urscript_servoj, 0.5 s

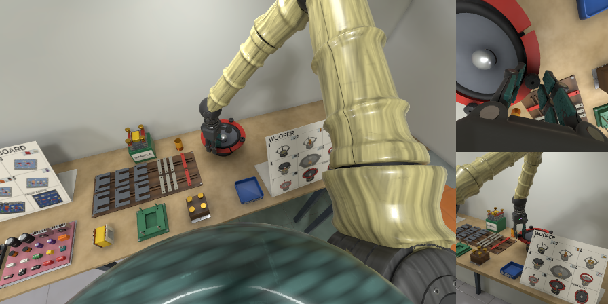R joints 118 18 24 106 -66 -32 11, 703 -156 130, 1 0 -100, -73 68 0, 36. Torso joints 784. Base. Head -19 52. Camera 121 -26 846, 58 -20 -79, -33 -94 0
servoj([2.0603, 0.3098, 0.4162, 1.8456, -1.1463, -0.5627, 0.1876])
rq_move(172)
set_torso([0.784])
set_base([0.000, 0.000, 0.0000])
set_head([-0.3343, 0.9076])

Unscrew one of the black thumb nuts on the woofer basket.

servoj([2.1232, 0.1361, 0.2515, 1.8460, -0.7958, -0.4049, 1.0528])
set_base([0.000, 0.000, 0.0002])
